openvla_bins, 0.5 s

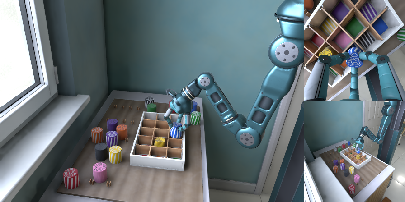R 109 104 1097, -13 81 57, 98 3 18, 31, tips 0 -23 152, 20 12 151, -21 12 151. Base. Camera 707, 3 -89 -46

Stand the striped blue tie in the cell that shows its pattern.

127 153 141 128 128 128 46 128 128 128 128 128 128 128 128 128 128 128 128
